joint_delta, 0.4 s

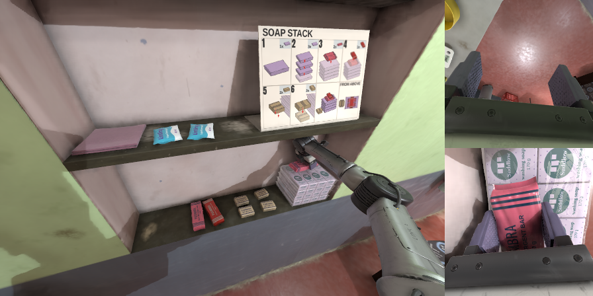R joints 46 78 -39 58 50 -91 88, 380 -835 204, -19 -46 -87, -93 38 0, 56. L joints -32 127 38 99 120 -85 29, 485 388 409, 0 0 -100, 0 -100 0, 94. Torso joints 465. Head -42 33. Camera 226 -60 714, 62 -57 -54, -67 -74 0

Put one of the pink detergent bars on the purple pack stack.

R592447468357438502478487
